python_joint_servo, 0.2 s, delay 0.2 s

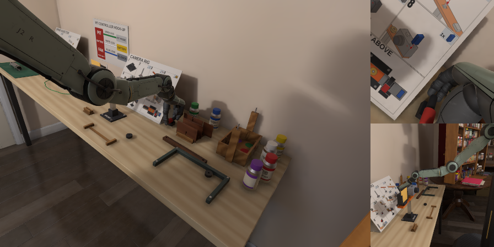R joints -53 40 44 -4 -46 7, 526 599 838, 0 0 -100, 67 74 0, 60, tips 19 16 148, 31 95 150, 8 95 149, -13 50 71. Torso joints 719. Base. Camera 405 -323 1354, 18 85 -50, 98 -15 11
arm.servo_j([-0.919, 0.691, 0.763, -0.071, -0.811, 0.116])
arm.gripper.move(0.060)
arm.move_thumb(0.019, 0.016, 0.148)
arm.move_index(0.031, 0.095, 0.150)
arm.move_middle(0.008, 0.095, 0.149)
arm.move_ring(-0.013, 0.050, 0.071)
torso.move(0.719)
base.move(0.000, 0.000, 0.000)

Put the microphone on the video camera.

arm.servo_j([-0.903, 0.637, 0.999, -0.050, -0.992, 0.081])
arm.gripper.move(0.045)
arm.move_thumb(0.020, 0.035, 0.146)
arm.move_index(0.030, 0.085, 0.149)
arm.move_middle(0.008, 0.087, 0.148)
arm.move_ring(-0.013, 0.051, 0.068)
